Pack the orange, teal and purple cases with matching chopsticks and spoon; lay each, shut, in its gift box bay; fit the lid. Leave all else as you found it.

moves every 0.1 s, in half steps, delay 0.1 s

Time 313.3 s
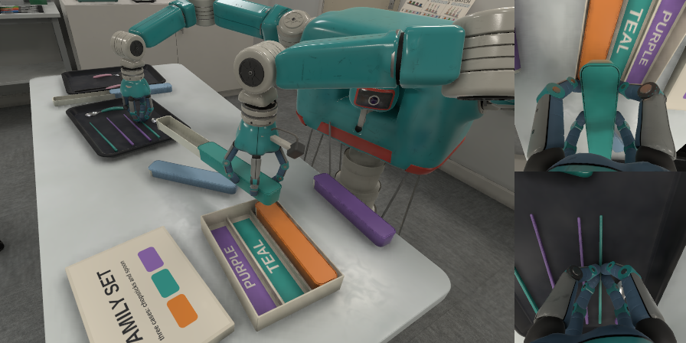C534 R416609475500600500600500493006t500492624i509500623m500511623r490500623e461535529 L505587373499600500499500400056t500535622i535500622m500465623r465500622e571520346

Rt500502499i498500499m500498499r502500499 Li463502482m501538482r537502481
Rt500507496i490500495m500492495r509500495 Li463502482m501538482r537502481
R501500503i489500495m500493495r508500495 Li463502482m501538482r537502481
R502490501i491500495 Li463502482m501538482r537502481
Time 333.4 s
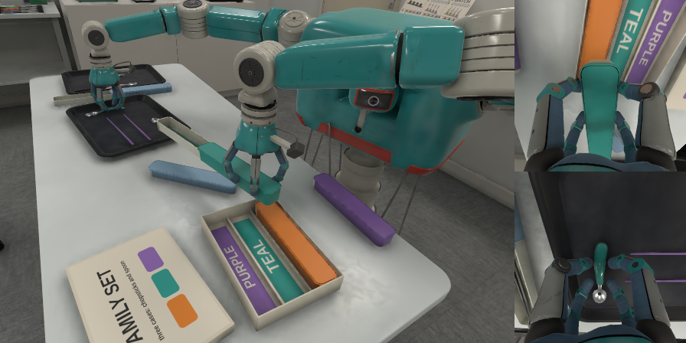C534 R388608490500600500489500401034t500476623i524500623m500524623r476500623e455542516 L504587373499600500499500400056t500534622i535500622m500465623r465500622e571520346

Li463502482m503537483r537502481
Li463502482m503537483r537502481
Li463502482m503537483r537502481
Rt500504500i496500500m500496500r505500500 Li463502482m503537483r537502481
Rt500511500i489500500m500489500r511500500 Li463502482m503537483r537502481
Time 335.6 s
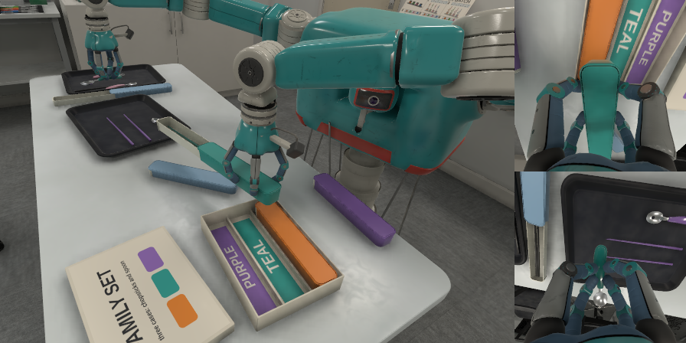C534 R396579482499600502509502400013t500487622i515500622m500513622r487500622e458529520 L504587373499600500499500400056t500534622i535500622m500465623r465500622e571520346

R593490409506436501500 Li463502482m503537483r537502481
R593488409506436501500 Li463502482m503537483r537502481
R595488410505436498500 Li463502482m503537483r537502481
R596488408505436498500 Li463502482m503537483r537502481
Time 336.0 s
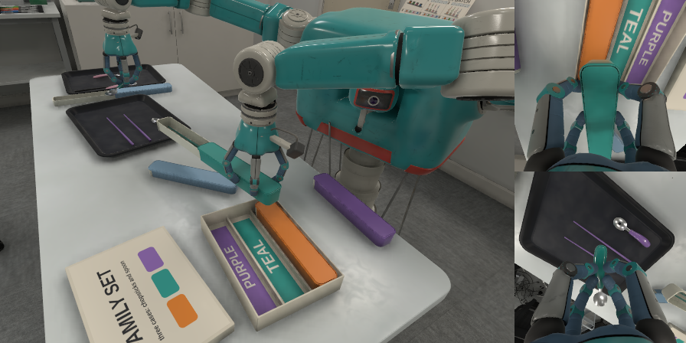C534 R417576462495600505555506416013t500487622i515500622m500513622r487500622e458528521 L504587373499600500499500400056t500534622i535500622m500465623r465500622e571520346

R593490409507436499500e483496446 Li463502482m503537483r537502481
R593490409507436499500 Li463502482m503537483r537502481
R595488410508436497500 Li463502482m503537483r537502481
R591490412508438497500 Li463502482m503537483r537502481
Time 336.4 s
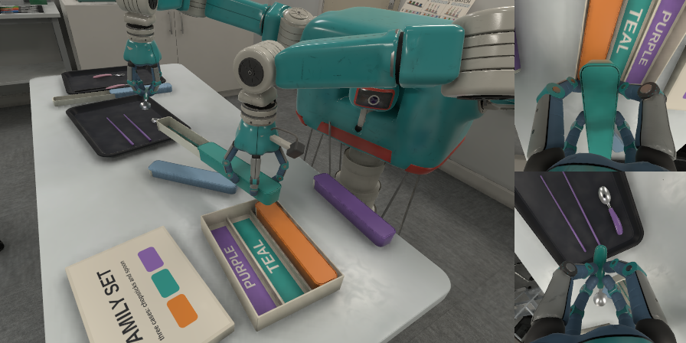C534 R437574442493599507588510453013t500487622i515500622m500513622r487500622e455527509 L504587373499600500499500400056t500534622i535500622m500465623r465500622e571519346

R579494422507446499500 Li463502482m503537483r537502481
R565502437505456498500i488500494m501491495 Li463502482m503537483r537502481
R540518462504472497500 Li463502482m503537483r537502481
R518528487501488498500 Li463502482m503537483r537502481
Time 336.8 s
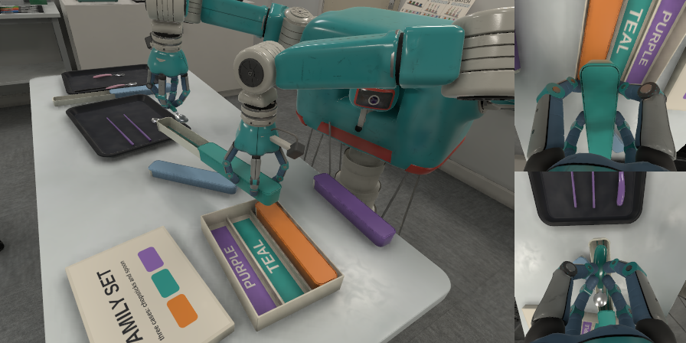C534 R455574425490599510599510494013t500487622i515500622m500513622r487500622e453529492 L505587373499600500499500400056t500534622i535500622m500465623r465500622e571519346

R505522498 Li463502482m503537483r537502481
R502508501500500500500 Li463502482m504537483r537502481
Li463502482m504537483r537502481
R502498501 Li463502482m504537483r537502481
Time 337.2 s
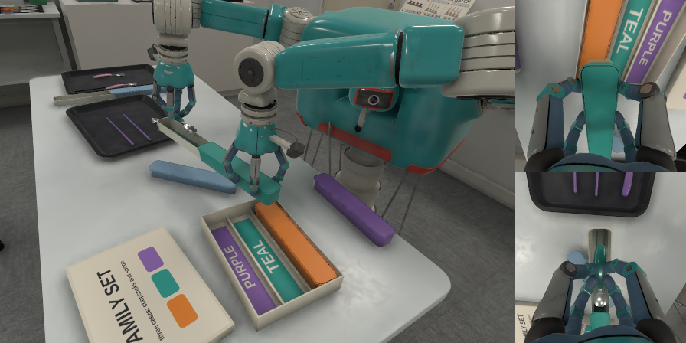C534 R457579423491599510600509499013t500487622i515500622m500513622r487500622e453532489 L504587373499600500499500400056t500534622i535500622m500465623r465500622e571519346

Li463502482m504537483r537502481
Li463502482m504537483r537502481
R502500501 Li463502482m504537483r537502481
R504510497503502504500t500505498i488499493m501491495 Li463502482m504537483r537502481
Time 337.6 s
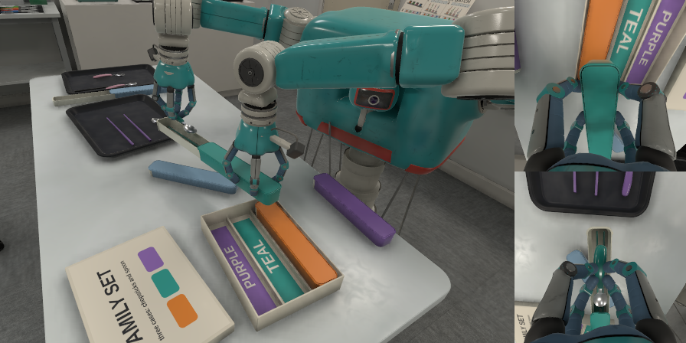C534 R457579423491599510600509499013t500487622i515500622m500513622r487500622e453532489 L504587373499600500499500400056t500534622i535500622m500465623r465500622e571519346

R508518493505504507500m501491495r509499496 Li463502482m504537483r537502481
R507520495i488499493m501491495 Li463502482m504537483r537502481
R504518497m501491496r509499496 Li463502482m504537483r537502481
R502510501499500502500m501491495 Li463502482m504537483r537502481
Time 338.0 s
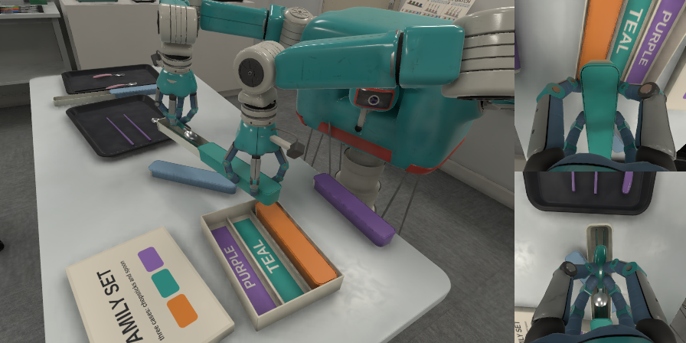C534 R458582422488598512599513498013t500487622i515500622m500513622r487500622e453533487 L504587373499600500499500400056t500534622i535500622m500465623r465500622e571519346

Rm501491495 Li463502482m504537483r537502481
Rm501491495 Li463502482m504537483r537502481
Ri488499493m501491495 Li463502482m504537483r537502481
Rt500504498i491499495m501493497r506499497 Li463502482m504537483r537502481
Rt500501500i497500499m500498499r502500499 Li463502482m504537483r537502481
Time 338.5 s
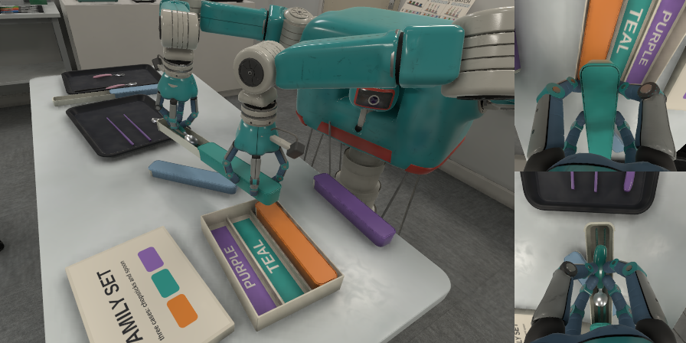C534 R458584422487598512599513498013t500487622i515500622m500513622r487500622e453534487 L504587373499600500499500400056t500534622i535500622m500465623r465500622e571519346

Rt500499500i501500500m500501500r499500500 Li463502482m504537483r537502481
Rt500498500i502500500m500502500r498500500 Li463502482m504537483r537502481
Rt500497500i503500500m500504500r496500500 Li463502482m504537483r537502481
Rt500496500i504500500m500505500r496500500 Li463502482m504537483r537502481
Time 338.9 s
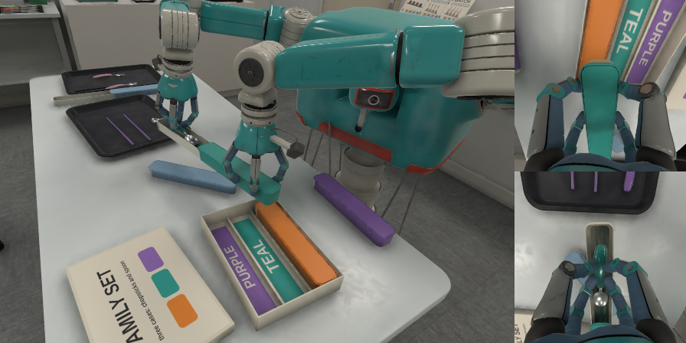C534 R458584422487598512599513498016t500485622i516500622m500514622r486500622e453534487 L504587373499600500499500400056t500534622i535500622m500465623r465500622e571519346

Rt500496500r495500500 Li463502482m504537483r537502481
Rt500496501m500504501r495500501 Li463502482m504537483r537502481
R501494503i502500501m500503501 Li463502482m504537483r537502481
R495480509497500496500i502500501e500484513 Li463502482m504537483r537502481
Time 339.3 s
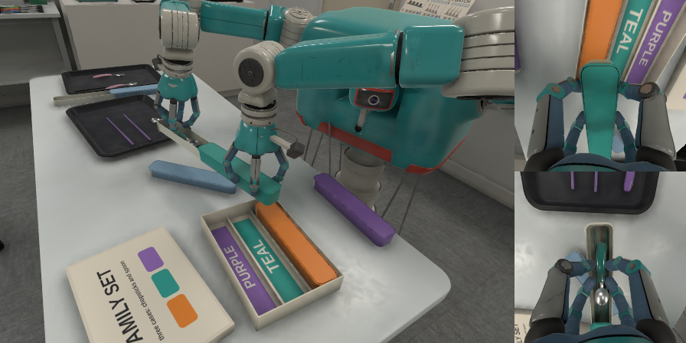C534 R458584422487598512599513498026t500480623i520500622m500519622r480500623e453534487 L504587373499600500499500400056t500534622i535500622m500465623r465500622e571519346

R485466519493500492500t500499500 Li463502482m504537483r537502481
R466470539483498484500m500501500r499500500 Li463502482m504537483r537502481
R451484555475498478500 Li463502482m504537483r537502481
R444492563475498475500 Li463502482m504537483r537502481
